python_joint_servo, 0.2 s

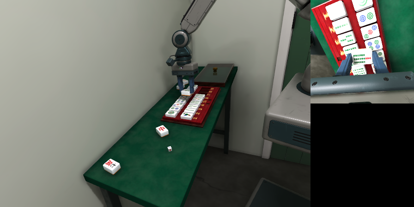R joints 17 44 30 107 -24 41 -68, 531 71 86, -9 7 -99, 99 8 -8, 45. Torso joints 540. Camera 53 693 421, 68 -59 -44, -70 -70 -14
arm.servo_j([0.289, 0.760, 0.527, 1.873, -0.425, 0.711, -1.180])
arm.gripper.move(0.045)
torso.move(0.540)

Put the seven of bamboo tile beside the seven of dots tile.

arm.servo_j([0.449, 0.792, 0.553, 1.878, -0.468, 0.723, -1.409])
arm.gripper.move(0.036)
